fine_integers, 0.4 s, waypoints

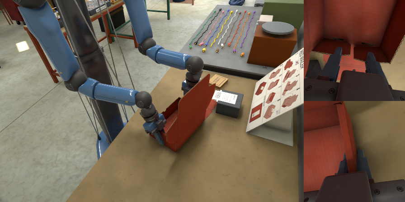R 485 -62 27, 43 1 -90, 2 -100 0, 14. L 473 178 87, -2 0 -100, -100 -2 2, 50. Base. Camera 860 -444 763, -55 50 -67, 73 68 -9
48451,-6219,2711,-30642,-319,-6873,1376,47345,17844,8695,22373,-21830,-214,5018,0,0,0

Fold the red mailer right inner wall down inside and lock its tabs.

48362,-6249,749,-30645,-296,-6764,1170,47611,17864,8513,22347,-21805,-265,5012,4,4,-1
